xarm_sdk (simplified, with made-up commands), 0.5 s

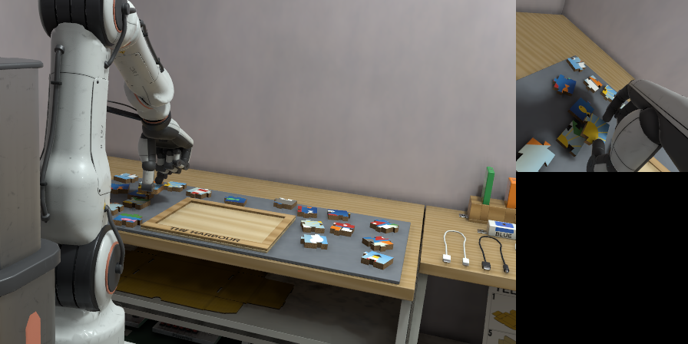R 610 147 50, 1 1 -100, 99 14 1, 23, tips 24 37 155, 24 98 157, 9 64 89, -14 61 79, -31 60 72. Base. Camera -592 -445 434, 93 27 -24, 29 -95 8
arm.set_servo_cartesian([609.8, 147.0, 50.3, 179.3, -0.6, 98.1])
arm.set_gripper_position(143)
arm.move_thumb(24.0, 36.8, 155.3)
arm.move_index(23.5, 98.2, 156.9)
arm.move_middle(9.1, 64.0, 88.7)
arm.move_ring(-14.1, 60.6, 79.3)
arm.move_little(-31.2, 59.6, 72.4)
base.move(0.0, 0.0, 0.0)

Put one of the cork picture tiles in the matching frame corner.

arm.set_servo_cartesian([618.8, 124.2, 50.6, 179.0, -1.2, 117.0])
arm.set_gripper_position(48)
arm.move_thumb(24.9, 51.1, 150.2)
arm.move_index(25.6, 84.2, 151.7)
arm.move_middle(9.2, 63.4, 89.1)
arm.move_ring(-14.3, 61.0, 78.8)
arm.move_little(-30.3, 59.2, 73.0)
base.move(0.1, -0.1, 0.0)
